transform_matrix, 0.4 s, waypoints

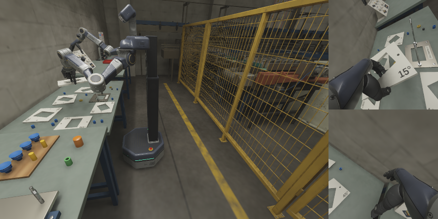R 660 -447 1179, -1 0 -100, 100 0 -1, 96, tips 15 -12 123, 21 106 124, 4 106 125, -13 107 122, -28 104 102. L 508 151 1040, -2 3 -100, -52 85 4, 37, tips 16 -19 124, 23 -73 125, 6 -70 126, -10 -42 56, -22 -42 51. Base. Camera 15 1260 1380, -18 -85 -49, -98 19 4
right matrix: -0.001 1.000 -0.006 0.660 1.000 0.001 0.001 -0.447 0.001 -0.006 -1.000 1.179; gripper: 0.096; thumb: 0.015 -0.012 0.123; index: 0.021 0.106 0.124; middle: 0.004 0.106 0.125; ring: -0.013 0.107 0.122; little: -0.028 0.104 0.102
left matrix: -0.851 -0.524 -0.023 0.508 -0.524 0.851 0.030 0.151 0.004 0.037 -0.999 1.040; gripper: 0.037; thumb: 0.016 -0.019 0.124; index: 0.023 -0.073 0.125; middle: 0.006 -0.070 0.126; ring: -0.010 -0.042 0.056; little: -0.022 -0.042 0.051
base: 0.000 0.000 0.000

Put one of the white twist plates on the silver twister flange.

right matrix: -0.002 1.000 0.003 0.659 1.000 0.002 0.002 -0.448 0.002 0.003 -1.000 1.179
left matrix: -0.682 -0.731 -0.027 0.472 -0.731 0.682 0.015 0.066 0.008 0.030 -1.000 1.080; gripper: 0.023; thumb: 0.019 -0.063 0.106; index: 0.021 -0.051 0.119; middle: 0.005 -0.044 0.114; ring: -0.011 -0.042 0.056
base: 0.000 0.000 -0.001
